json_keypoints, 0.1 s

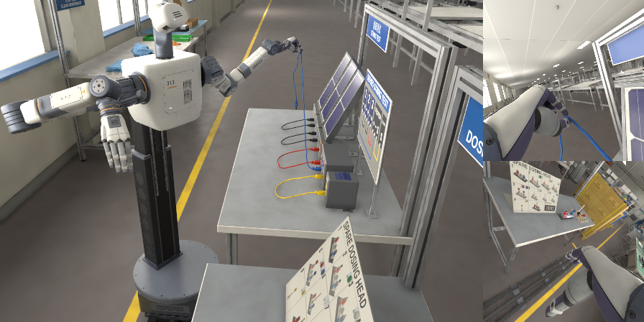R 364 -422 325, 0 0 -100, 91 -42 0, 96, tips 15 -12 123, 21 106 124, 4 106 125, -13 107 122, -28 104 102. L 65 953 404, 33 71 -62, 20 -70 -68, 0, tips 15 -37 124, 16 -56 125, 6 -43 74, -10 -40 66, -21 -39 59. Base. Camera 1333 -987 863, -59 67 -45, 75 66 0
{"right": {"points": [363.9, -422.3, 445.1, 311.2, -397.6, 325.2, 416.4, -446.4, 325.0], "thumb": [14.9, -12.0, 123.1], "index": [21.1, 105.7, 124.2], "middle": [3.9, 106.3, 125.3], "ring": [-12.5, 106.7, 121.6], "little": [-28.1, 104.4, 102.2]}, "left": {"points": [24.5, 868.0, 479.2, 66.7, 945.7, 397.5, 62.7, 959.7, 411.2], "thumb": [14.8, -37.5, 124.3], "index": [16.2, -56.0, 125.4], "middle": [6.4, -43.2, 73.9], "ring": [-9.7, -40.1, 66.3], "little": [-21.2, -39.3, 59.5]}, "base": [0.0, 0.0, 0.000]}

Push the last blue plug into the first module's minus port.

{"right": {"points": [363.3, -422.3, 445.3, 310.6, -397.7, 325.3, 415.9, -446.5, 325.2]}, "left": {"points": [24.0, 868.3, 479.4, 66.3, 945.9, 397.5, 62.2, 960.0, 411.4], "thumb": [14.3, -40.2, 123.6], "index": [16.1, -56.4, 125.7], "middle": [6.4, -43.7, 73.7], "ring": [-9.8, -40.2, 66.0], "little": [-20.7, -39.4, 58.8]}}
